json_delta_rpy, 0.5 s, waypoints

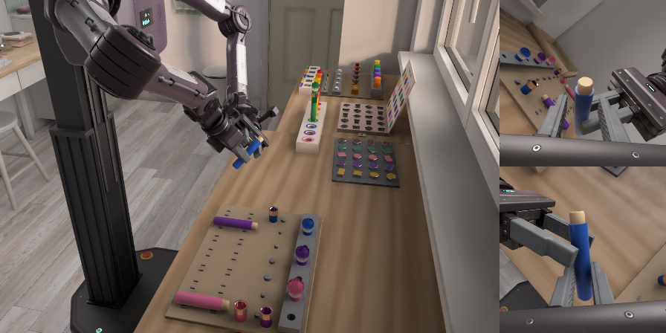R 373 -43 122, 37 43 -83, 75 -66 0, 19. L 390 -15 133, 25 -96 7, -65 -12 75, 38. Base. Camera 626 -1067 692, -19 85 -50, 98 22 0

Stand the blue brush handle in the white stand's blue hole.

{"right": {"position": {"x": 0.5, "y": 0.3, "z": -0.2}, "grip": 0.00}, "left": {"position": {"x": 1.3, "y": -5.9, "z": 0.0}, "rotation": {"roll": 0.4, "pitch": -0.7, "yaw": 0.3}, "grip": 0.00}, "base": {"forward": -0.1, "left": 0.2, "turn_left": 0.0}}
